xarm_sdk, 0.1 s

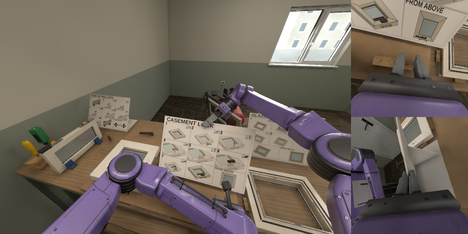R 598 -128 1194, -22 72 -66, 79 -27 -55, 7. L 371 -180 971, 67 -14 -73, -21 -98 0, 27. Base. Head 2 32. Camera 140 3 1522, 85 2 -53, 3 -100 0
right.set_servo_cartesian([597.8, -128.1, 1193.9, -140.3, -30.5, 48.5])
right.set_gripper_position(64)
left.set_servo_cartesian([371.5, -180.1, 971.5, 179.8, -42.9, -11.8])
left.set_gripper_position(248)
base.move(0.0, 0.0, 0.0)
head.move(1.6, 32.2)

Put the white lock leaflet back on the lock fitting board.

right.set_servo_cartesian([601.3, -109.2, 1167.7, -139.5, -30.2, 49.8])
right.set_gripper_position(1)
left.set_servo_cartesian([371.0, -180.5, 971.5, 179.8, -42.9, -11.9])
